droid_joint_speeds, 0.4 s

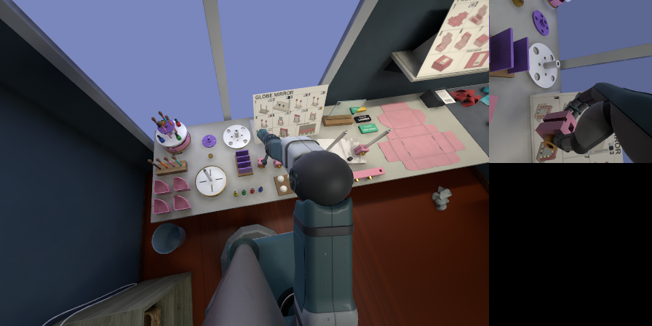R joints -83 54 96 -18 -48, 153 655 172, 48 28 -83, -49 87 1, 36, tips 16 21 124, 24 71 125, 7 71 125. Torso joints 766. Base. Head 80 67. Camera -50 231 913, 7 38 -92, 99 -17 0

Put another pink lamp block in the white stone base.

[0.27, -0.33, 0.07, 0.31, 0.12, 0.78, 0.000, 0.000, 0.000, 0.000, 0.000, 0.000, 0.000, 0.000, 0.000, 0.000, 0.000, 0.000, 0.000, 0.00, 0.00]
